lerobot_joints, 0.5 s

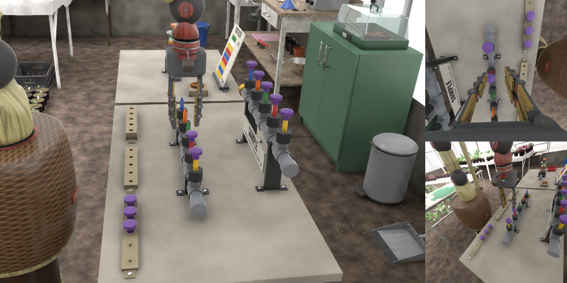R joints 3 -2 31 103 0 48 -99, 505 -22 213, 0 0 -100, -99 -11 0, 44. Torso joints 249. Camera 505 -1079 697, 6 89 -46, 100 -5 4
{"j1.pos": 3.0, "j2.pos": -2.0, "j3.pos": 30.7, "j4.pos": 103.4, "j5.pos": 0.3, "j6.pos": 47.7, "j7.pos": -99.3, "grip.pos": 33, "t1.pos": 248.6}

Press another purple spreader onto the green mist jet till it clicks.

{"j1.pos": 16.1, "j2.pos": -4.7, "j3.pos": 35.0, "j4.pos": 110.0, "j5.pos": 0.1, "j6.pos": 39.7, "j7.pos": -112.4, "grip.pos": 33, "t1.pos": 248.6}
